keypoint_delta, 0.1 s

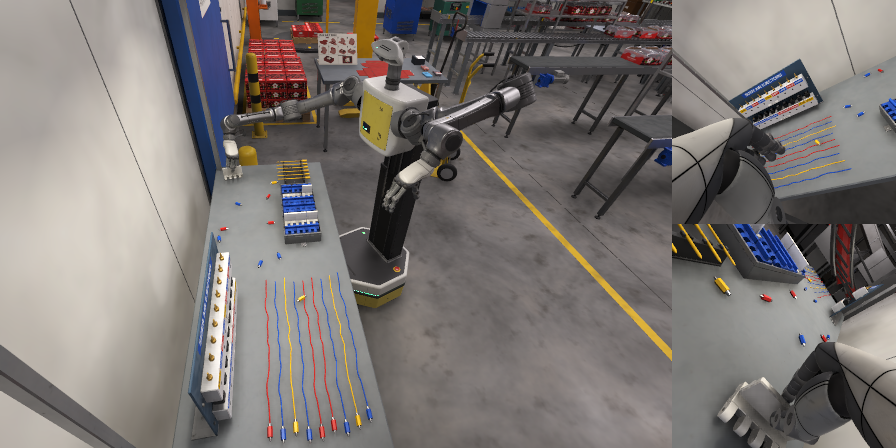R -510 1012 1512, -23 97 -10, 41 0 -91, 0, tips 17 44 134, 17 62 135, 7 47 78, -11 44 69. L 251 662 851, 0 100 0, 86 0 51, 104, tips 9 10 133, 25 -112 135, 6 -113 135, -11 -113 131. Base. Camera 1066, 4 68 74, 100 -5 0

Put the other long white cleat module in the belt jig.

R502462498501500500501500500t502519492i503482493m500500497r500500497 L500500500 B500500500
